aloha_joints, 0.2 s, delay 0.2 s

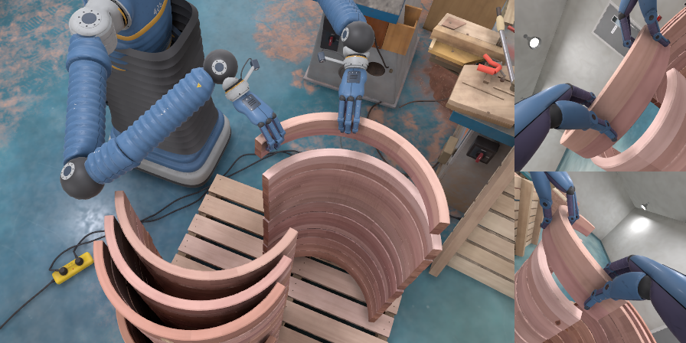R joints 92 65 -57 119 46 -96 63, 716 -436 1023, 31 -14 -94, 85 -39 34, 23, tips 15 25 145, 23 64 142, 6 62 142, -11 62 138. L joints 100 3 -73 60 108 -43 -32, 892 -315 1021, 22 -46 -86, -14 86 -49, 26, tips 14 -20 145, 22 -59 142, 6 -62 143, -10 -68 138. Torso joints 267. Camera 969 -1101 2172, -19 43 -88, 92 38 -1
[1.752, 0.050, -1.267, 1.040, 1.878, -0.752, -0.567, 0.23, 0.014, -0.020, 0.145, 0.022, -0.059, 0.142, 0.006, -0.062, 0.143, -0.010, -0.068, 0.138, 1.602, 1.142, -1.003, 2.071, 0.800, -1.675, 1.106, 0.20, 0.015, 0.025, 0.145, 0.023, 0.064, 0.142, 0.006, 0.062, 0.142, -0.011, 0.062, 0.138, 0.267]

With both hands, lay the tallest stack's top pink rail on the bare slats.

[1.781, 0.133, -1.327, 1.207, 1.777, -0.654, -0.356, 0.10, 0.016, -0.051, 0.143, 0.020, -0.044, 0.135, 0.006, -0.052, 0.138, -0.010, -0.065, 0.136, 1.599, 1.179, -0.975, 2.107, 0.852, -1.633, 1.069, 0.07, 0.017, 0.054, 0.142, 0.021, 0.048, 0.136, 0.006, 0.051, 0.138, -0.010, 0.057, 0.136, 0.267]
